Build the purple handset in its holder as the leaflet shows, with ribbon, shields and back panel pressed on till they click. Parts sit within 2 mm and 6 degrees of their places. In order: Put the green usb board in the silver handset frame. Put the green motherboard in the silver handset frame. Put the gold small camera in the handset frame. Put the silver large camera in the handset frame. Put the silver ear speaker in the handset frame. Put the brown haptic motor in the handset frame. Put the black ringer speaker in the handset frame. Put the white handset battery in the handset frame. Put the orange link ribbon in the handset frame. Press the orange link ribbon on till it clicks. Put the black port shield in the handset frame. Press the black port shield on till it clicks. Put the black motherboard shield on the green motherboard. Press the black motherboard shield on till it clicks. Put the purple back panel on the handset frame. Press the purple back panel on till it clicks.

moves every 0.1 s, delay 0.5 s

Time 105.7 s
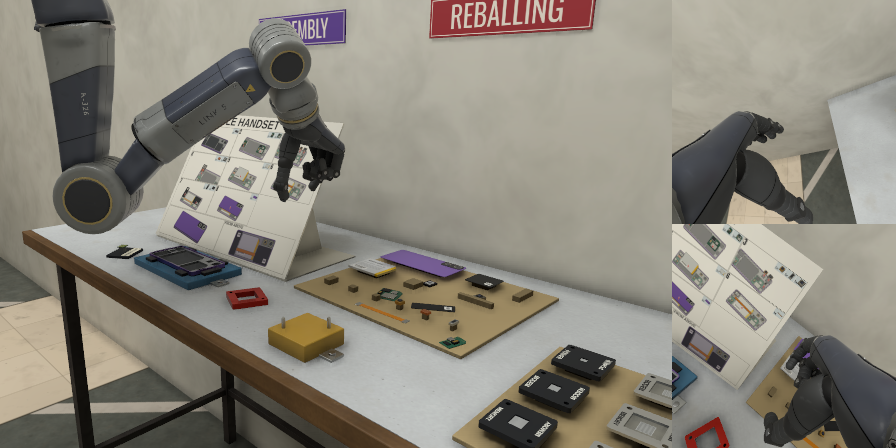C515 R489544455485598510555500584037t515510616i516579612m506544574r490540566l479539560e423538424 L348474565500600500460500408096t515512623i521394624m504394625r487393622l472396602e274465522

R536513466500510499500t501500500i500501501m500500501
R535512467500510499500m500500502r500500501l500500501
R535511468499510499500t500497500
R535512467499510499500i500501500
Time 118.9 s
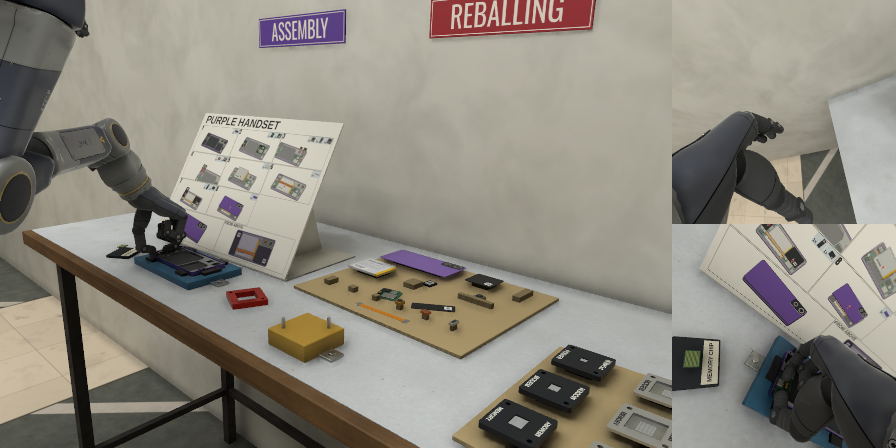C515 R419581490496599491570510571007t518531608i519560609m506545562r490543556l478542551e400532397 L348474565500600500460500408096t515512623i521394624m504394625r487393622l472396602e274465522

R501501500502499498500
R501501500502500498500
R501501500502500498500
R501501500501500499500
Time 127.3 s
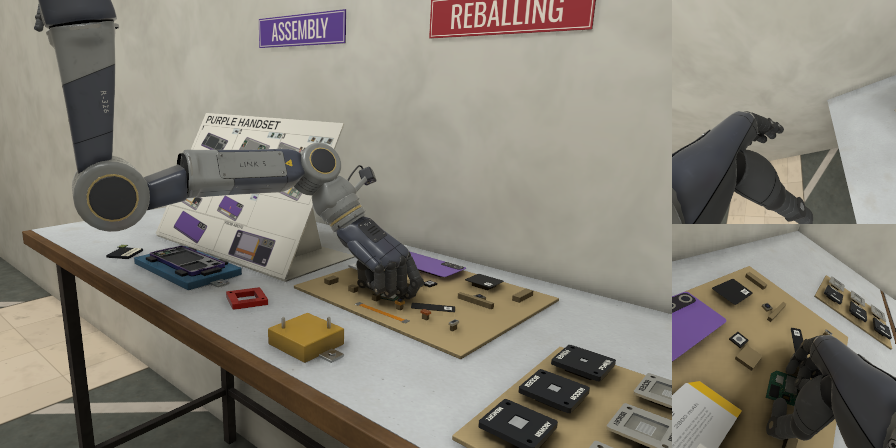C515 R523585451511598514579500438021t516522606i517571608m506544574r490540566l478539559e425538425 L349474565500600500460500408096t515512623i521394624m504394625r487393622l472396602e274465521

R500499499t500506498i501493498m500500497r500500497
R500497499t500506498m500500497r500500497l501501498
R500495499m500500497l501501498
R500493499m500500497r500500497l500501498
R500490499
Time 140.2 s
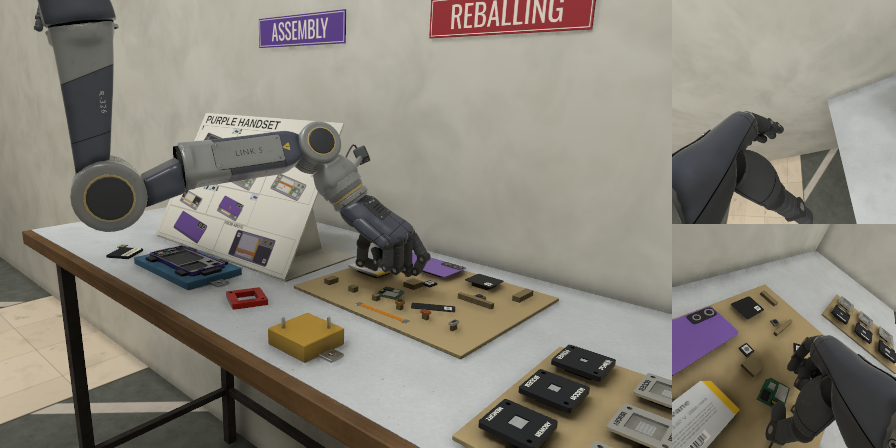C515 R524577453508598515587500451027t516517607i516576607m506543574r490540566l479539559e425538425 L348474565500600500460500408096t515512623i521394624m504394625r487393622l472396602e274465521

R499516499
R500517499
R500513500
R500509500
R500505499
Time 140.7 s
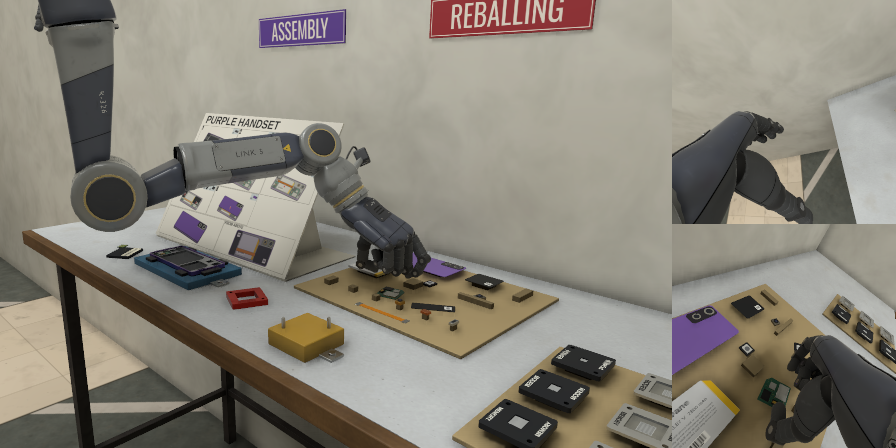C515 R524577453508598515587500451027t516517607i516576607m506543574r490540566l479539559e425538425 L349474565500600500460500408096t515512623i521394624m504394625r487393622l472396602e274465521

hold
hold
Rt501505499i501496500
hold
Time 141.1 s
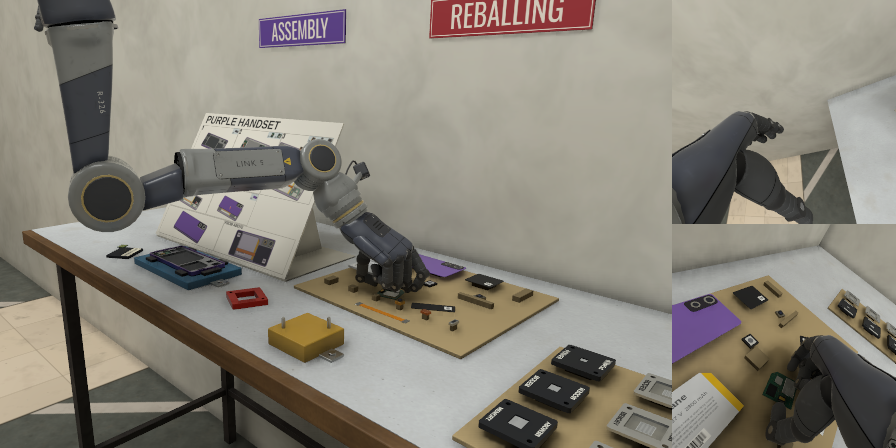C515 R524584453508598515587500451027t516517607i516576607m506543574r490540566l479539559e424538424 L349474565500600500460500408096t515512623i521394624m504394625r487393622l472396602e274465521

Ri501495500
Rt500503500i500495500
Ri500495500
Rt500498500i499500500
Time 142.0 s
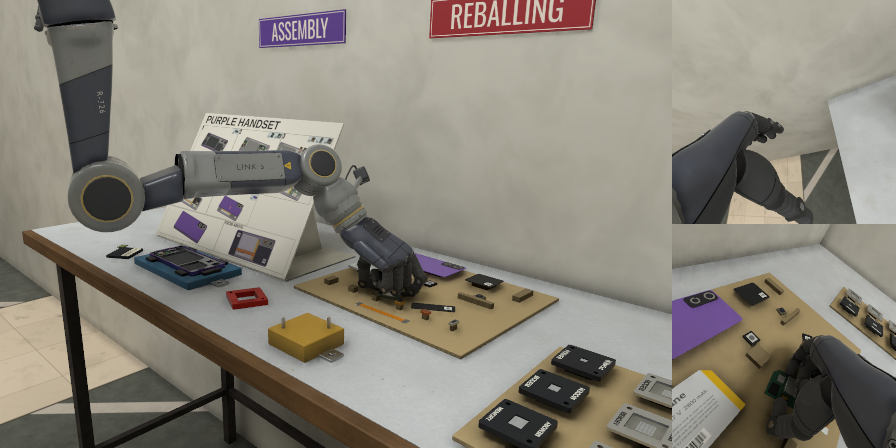C515 R524585453508598515587500451020t517522607i517570608m506543574r490540566l479539559e424538424 L348474565500600500460500408096t515512623i521394624m504394625r487393622l472396602e274465521

R500495499m500500497r500500497l501501498
R500493500m500500497l500500498
R500490500m500500497r500500497l500500498
R500489499
R500489499m500500497r500501497l500501498
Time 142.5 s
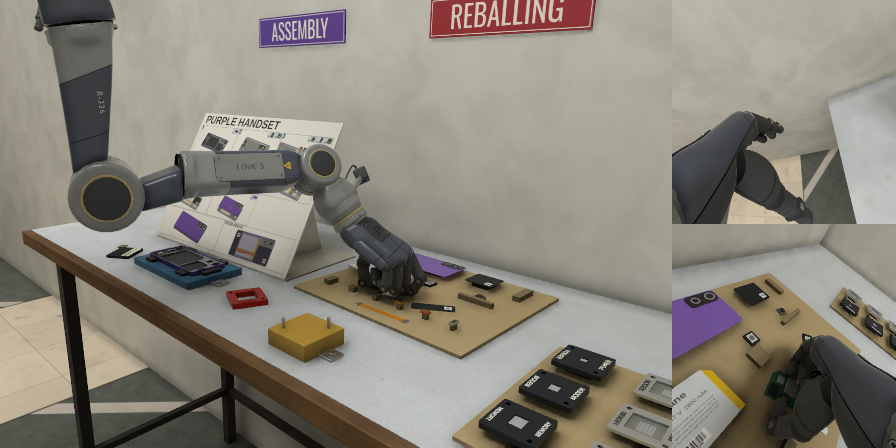C515 R524585453508598515587500451020t517522607i517570607m506543571r490540564l479539557e424538424 L348474565500600500460500408096t515512623i521394624m504394625r487393622l472396602e274465521

R500490499
R499494499
Rm500501498r500501498l500501498
hold
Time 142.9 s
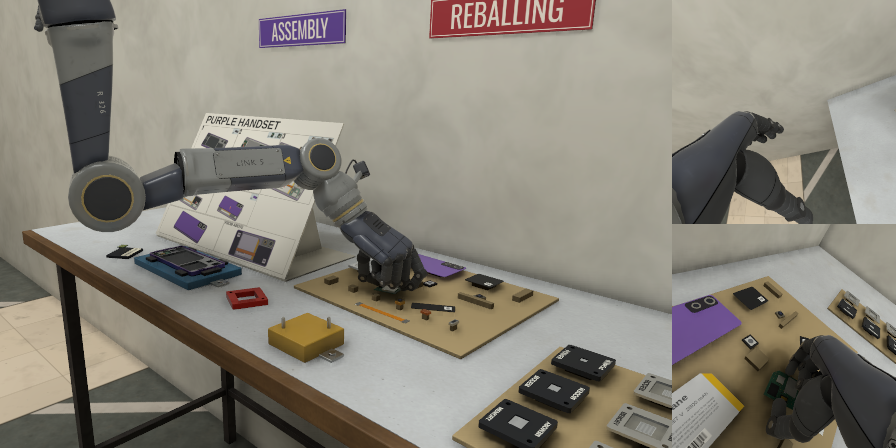C515 R524583453508598515587500451020t517522607i517570608m506543568r490540561l479540555e424538424 L349474565500600500460500408096t515512623i521394624m504394625r487393622l472396602e274465521

hold
R501501498499501501500m500501499r499502499
R502502498
R502503499499500501500
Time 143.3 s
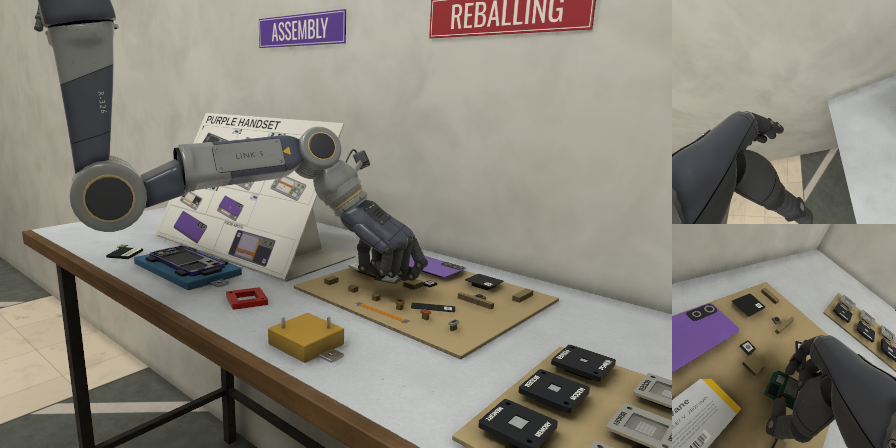C515 R524578453508598515587500451020t517522607i517570608m506543565r490541558l479540553e425538425 L348474565500600500460500408096t515512623i521394624m504394625r487393622l472396602e274465521

R500505499
R500509499
R499511499
R500509499
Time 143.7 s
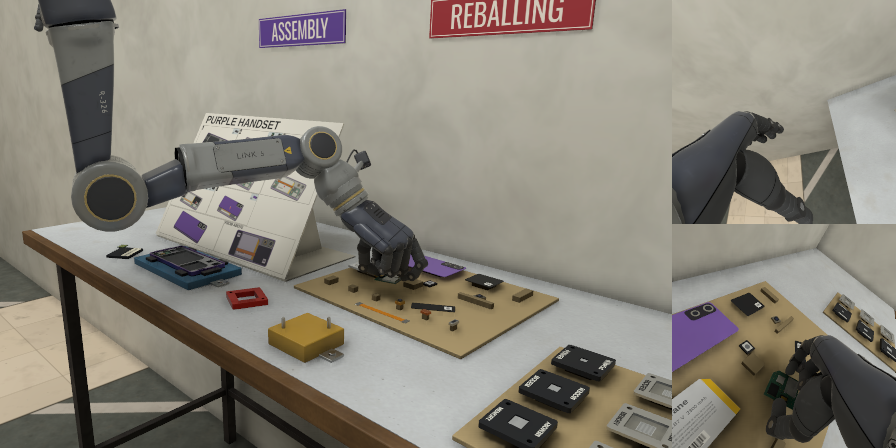C515 R524578453508599515587500450020t517522607i517570608m506545563r490542556l478541551e425538425 L348474565500600500460500408096t515512623i521394624m504394625r487393622l472396602e274465521

R500507499
R500505500
hold
R500501499
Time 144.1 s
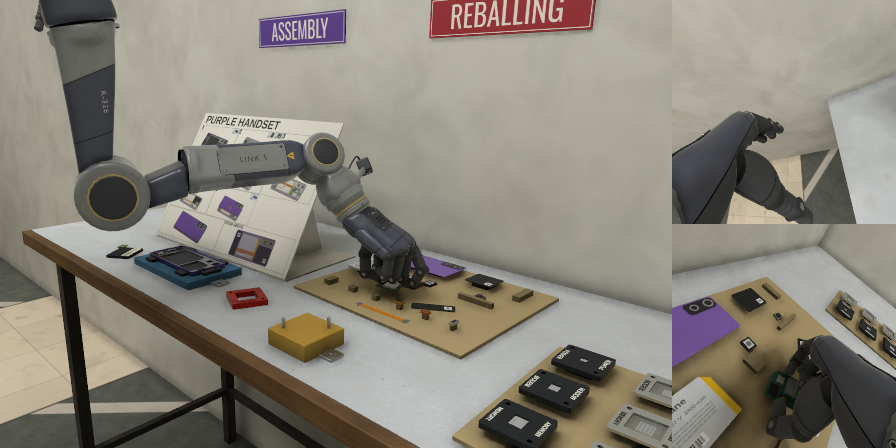C515 R524581453507599514587501450021t517522607i517570608m506545562r490543556l478541551e426538425 L349474565500600500460500408096t515512623i521394624m504394625r487393622l472396602e274465521

hold
hold
hold
Rt500503499i501496499
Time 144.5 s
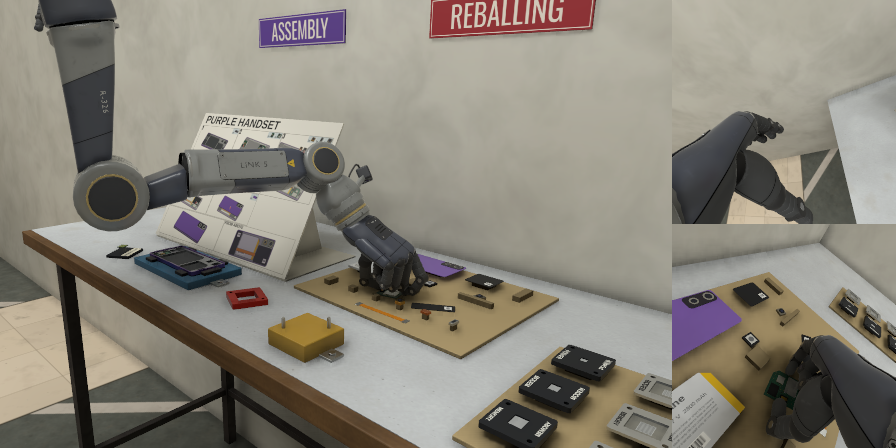C515 R524585453507599514587501450021t517522607i517570608m506545562r490543556l478541551e425538425 L349474565500600500460500408096t515512623i521394624m504394625r487393622l472396602e274465521

Rt499500500i500499500
Rt500498500i500502500
Rt499497500i499503500
Rt500495500i499506500m500500501
Rt500497500m500499505r500499502l501498503
Rm500499506r500498506l501498505
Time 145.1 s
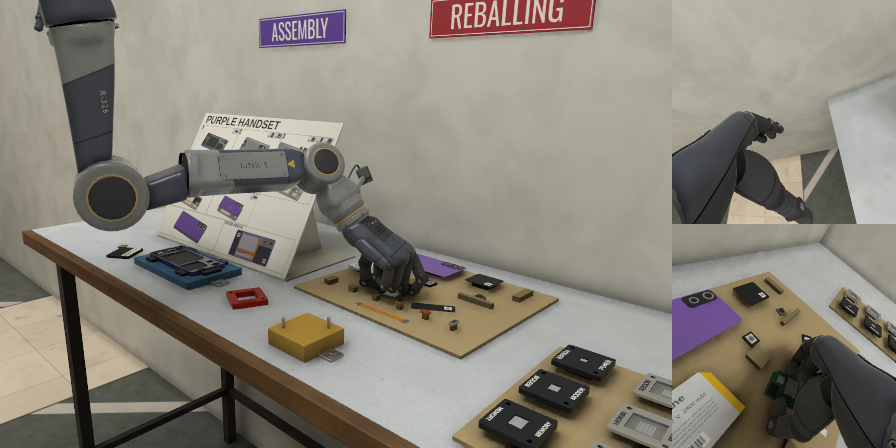C515 R524585453507599514587501450021t517522607i517570608m506545562r490543556l478541551e425538425 L348474565500600500460500408096t515512623i521394624m504394625r487393622l472396602e274465521

Rm500500506r500498505l500499504
R499499499m500500506r500498504l500499502
R499497499m500500505r500498503l500500502
R500495499m500499504r500499503
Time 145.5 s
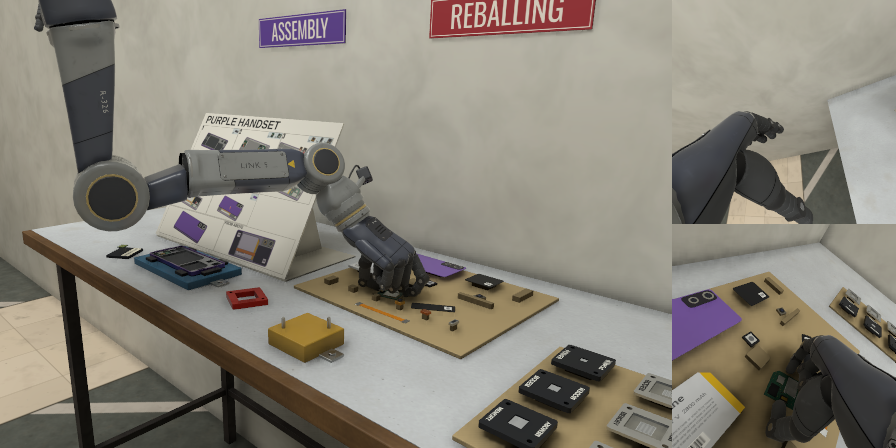C515 R524585453507599514587501450025t516519607i516573608m506545562r490543556l478541551e425538425 L349474565500600500460500408096t515512623i521394624m504394625r487393622l472396602e274465521

R500494499
R500492499r500500502l501500502
R500489500m500500501r500500502
R500491500
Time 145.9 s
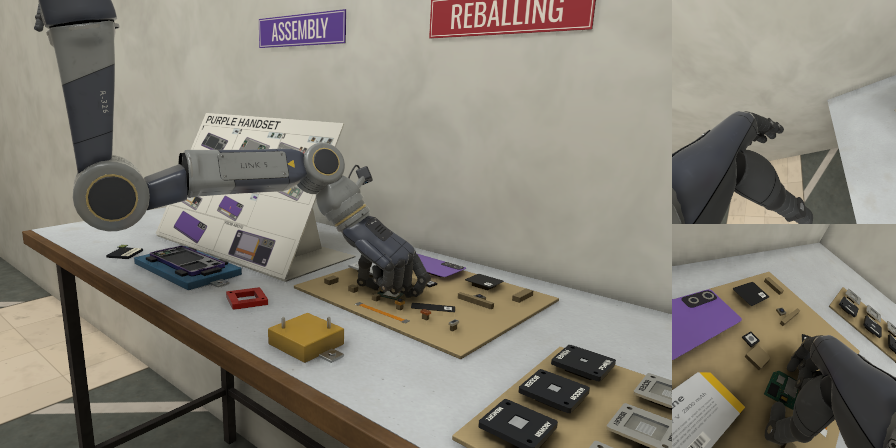C515 R524585453507599514587501450028t517517607i516576608m506544570r490541561l478540555e425538425 L349474565500600500460500408096t515512623i521394624m504394625r487393622l472396602e274465521

R500496499r500501501l500500502
hold
R500499499l500500501
hold
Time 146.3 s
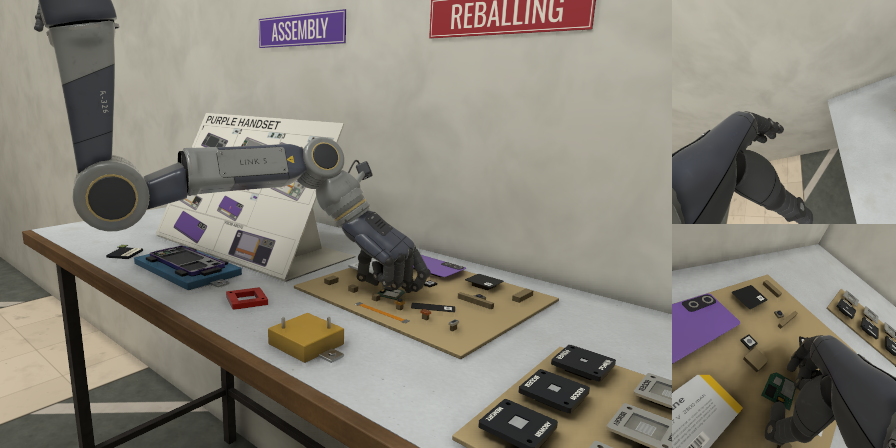C515 R524582453507599514587501450027t517517607i516576608m506544574r490539564l478539557e425538425 L349474565500600500460500408096t515512623i521394624m504394625r487393622l472396602e274465521

R499495500500501499500
R499488500501502498500
R499489499
R499497499
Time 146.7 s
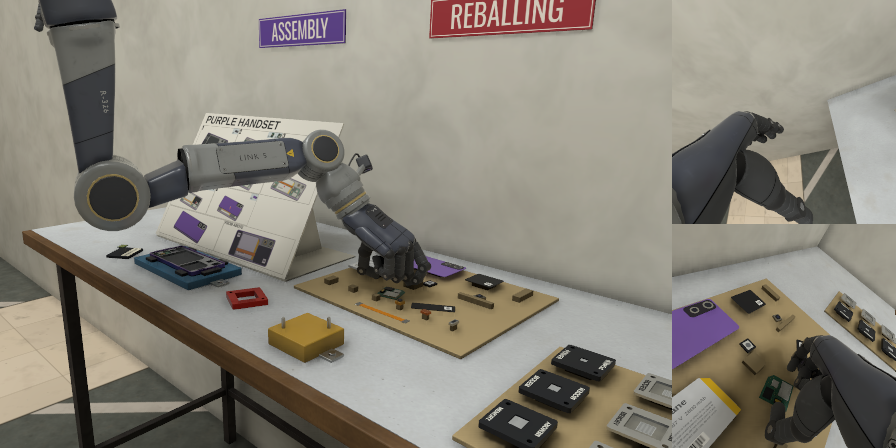C515 R524580453507599514587501450027t517517607i516576608m506544574r490540566l478539560e426538425 L348474565500600500460500408096t515512623i521394624m504394625r487393622l472396602e274465521

R499502499
hold
R500501499
hold
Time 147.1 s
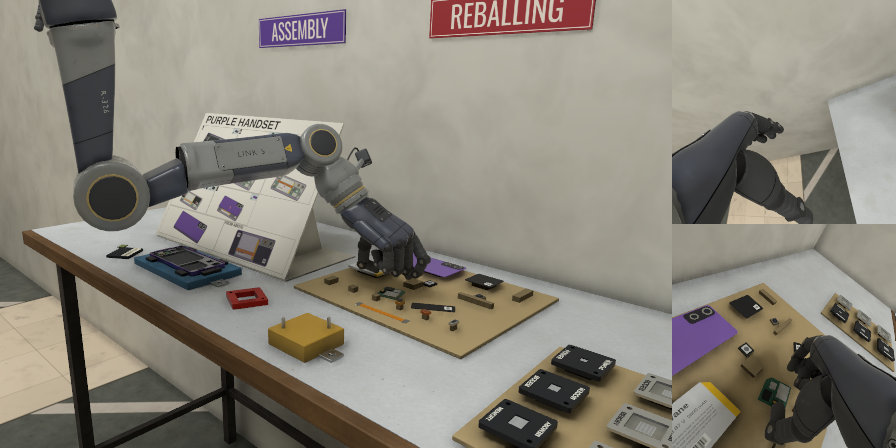C515 R524577453509599514586500449027t517517607i516576608m506544574r490540566l478539560e425538425 L349474565500600500460500408096t515512623i521394624m504394625r487393622l472396602e274465521

hold
R500508499
R500516499501499500500
R500517499
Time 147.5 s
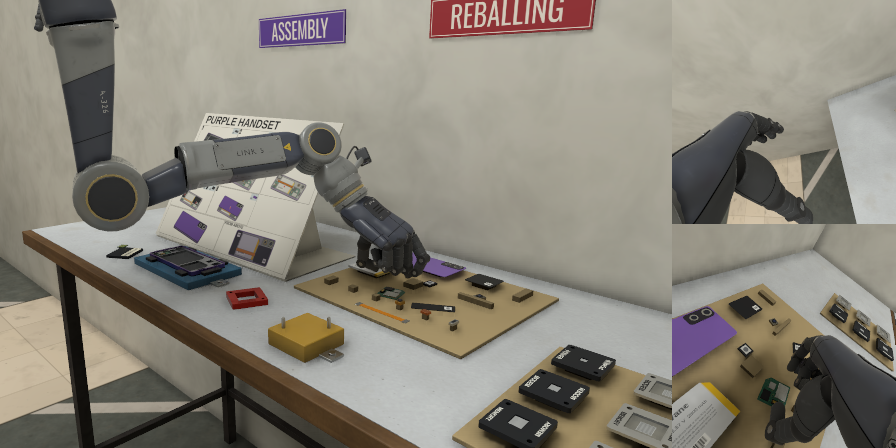C515 R524577453509599514586500449027t517517607i516576608m506544574r490540566l478539560e425538425 L349474565500600500460500408096t515512623i521394624m504394625r487393622l472396602e274465521

R500513499
R500508499
R500504499
R500502499
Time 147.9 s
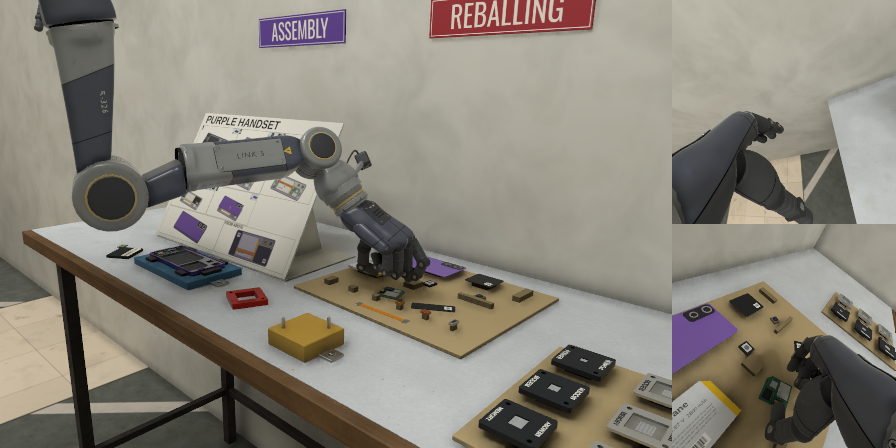C515 R524580453509599515586500449027t517517607i516576608m506544574r490540566l478539560e425538425 L348474565500600500460500408096t515512623i521394624m504394625r487393622l472396602e274465521

hold
hold
Rt500506500i501495500
hold
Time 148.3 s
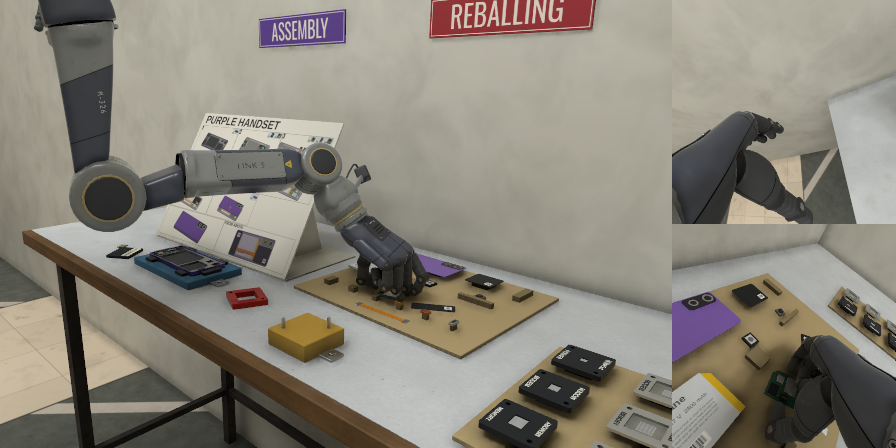C515 R524585453509598515586500450027t517517607i516576608m506544574r490540566l478539560e424538425 L349474565500600500460500408096t515512623i521394624m504394625r487393622l472396602e274465521

Ri501495500
Ri500495500
Ri500495500
Rt500498499i500498499
Rt500501499i501497498m500500498r500500499l501500499
Rt500504498i501495497m500500497r500500497l501500497
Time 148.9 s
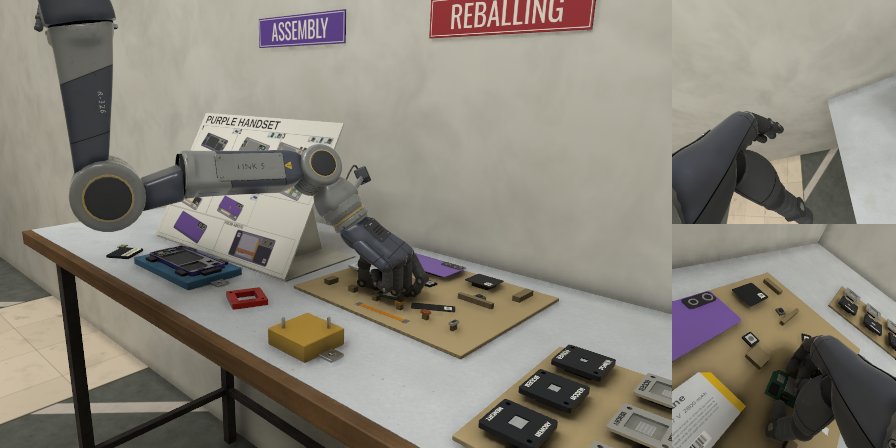C515 R524585453509598515586500450024t517519607i517574608m506544574r490540566l478539560e424538425 L348474565500600500460500408096t515512623i521394624m504394625r487393622l472396602e274465521

R500499500t500505498m500500497
R500498500t500507498i501493498m500500497r500500497
R500496499i501492498m500500497r500500497l501500497
R500493499t500506498m500500497
R500491499m500500497r500500497
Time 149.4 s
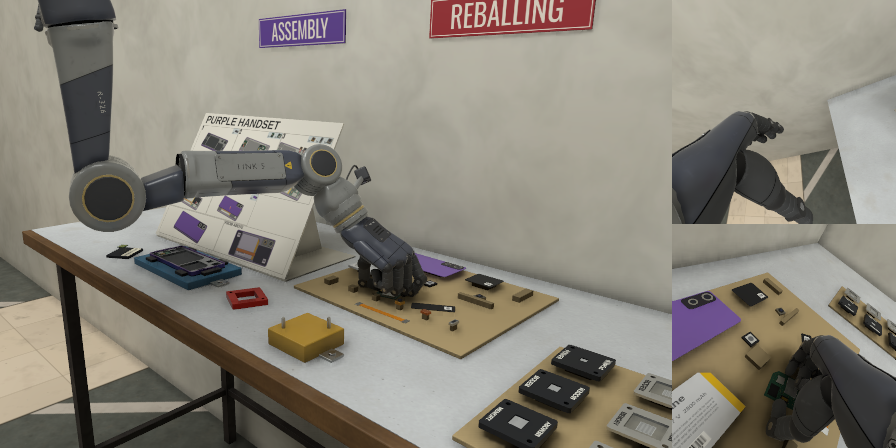C515 R524585453509598515586500450021t517521607i517569608m506544574r490540566l479539560e424538425 L348474565500600500460500408096t515512623i521394624m504394625r487393622l472396602e274465521

R500490499m500500497r500501497l500500498
R499489499
R499489499m500500497r500501497l500500498
R500492499
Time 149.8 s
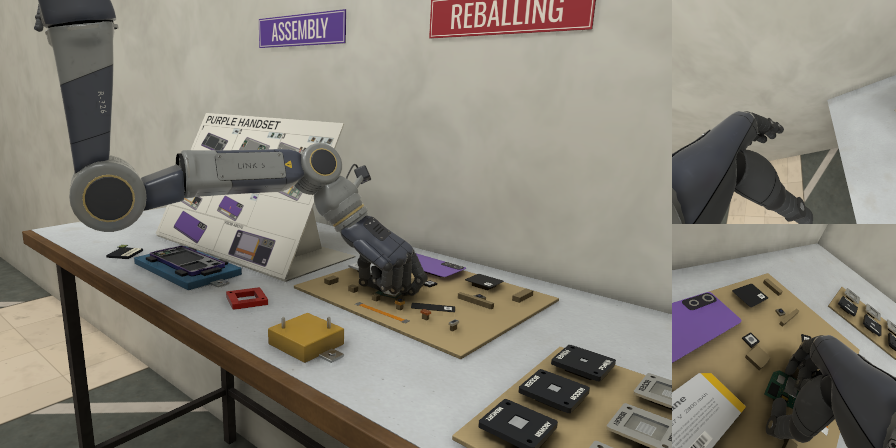C515 R524585453509598515586500450020t517522607i517570608m506544570r490540563l479539557e424538425 L348474565500600500460500408096t515512623i521394624m504394625r487393622l472396602e274465521

hold
R500499499m500501498r500501499l500501499
hold
hold
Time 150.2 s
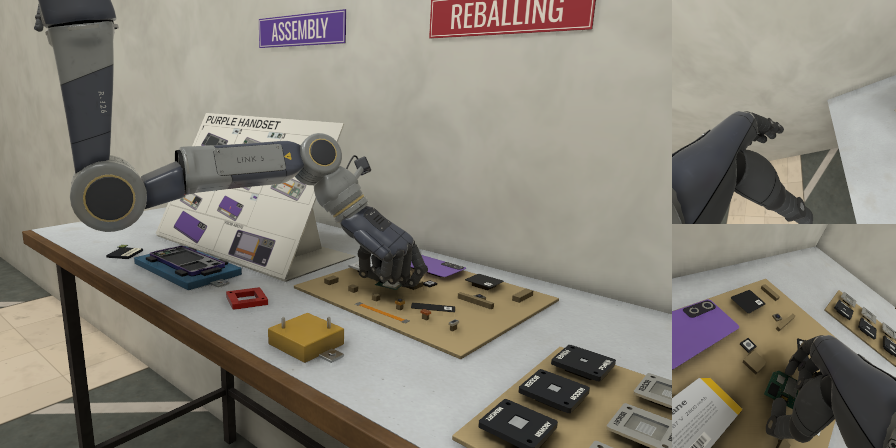C515 R524581453509598515586500450020t517522607i517570608m506544567r490540559l479539554e425538425 L348474565500600500460500408096t515512623i521394624m504394625r487393622l472396602e274465521

R500501499r499501499l500501499
R500502499499500500500
R500503499
R500505500
R500509500
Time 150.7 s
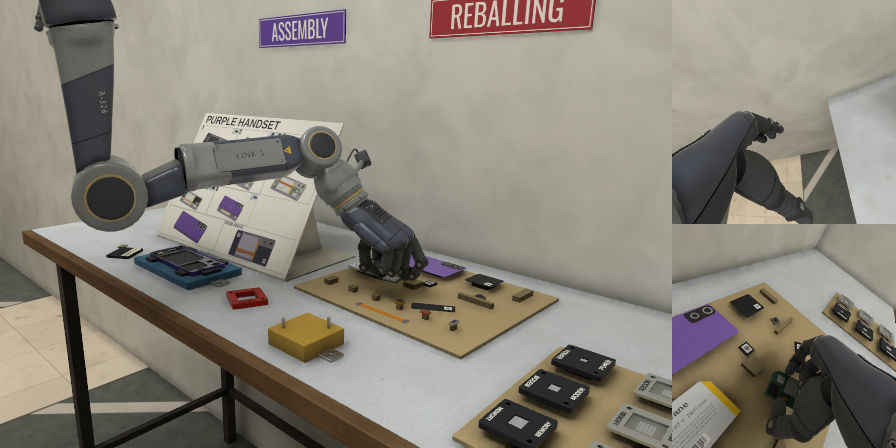C515 R524578453509598515586500450020t517522607i517570608m506545563r490541557l479540552e425538425 L349474565500600500460500408096t515512623i521394624m504394625r487393622l472396602e274465521

R499512499
R499510499
R500507499
R500504499
